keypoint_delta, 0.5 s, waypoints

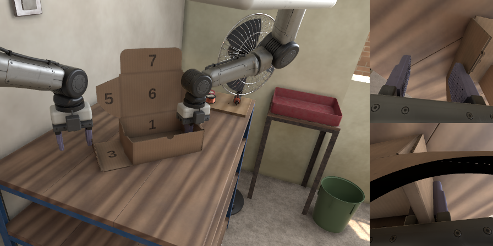R 57 458 792, 0 100 0, 90 0 44, 9. L -267 420 636, 0 100 0, 90 0 44, 60. Base. Camera 1329, 4 47 88, 100 -8 0

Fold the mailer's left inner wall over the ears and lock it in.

R500503499504500502496500498 L502495500520495510500504500 B500500500
